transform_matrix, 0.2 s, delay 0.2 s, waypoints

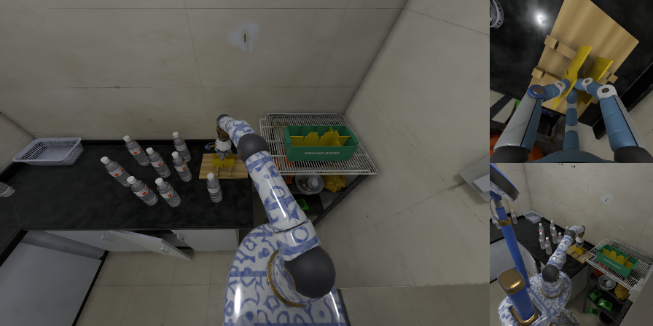R 640 282 118, -1 14 -99, 100 1 -1, 8, tips 0 -11 148, 11 7 148, -10 7 148. Base. Head 0 52. Camera 16 151 849, 62 0 -78, 0 -100 0
matrix: -0.011 1.000 -0.009 0.640 0.990 0.012 0.140 0.282 0.140 -0.008 -0.990 0.118; gripper: 0.008; thumb: 0.000 -0.011 0.148; index: 0.011 0.007 0.148; middle: -0.010 0.007 0.148
base: 0.000 0.000 0.000
head: -0.001 0.902

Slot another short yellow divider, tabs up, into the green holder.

matrix: -0.013 1.000 -0.007 0.640 0.990 0.014 0.139 0.282 0.139 -0.005 -0.990 0.118; gripper: 0.015; thumb: 0.000 0.017 0.130; index: -0.020 -0.012 0.122; middle: 0.019 -0.011 0.123
head: -0.003 0.901
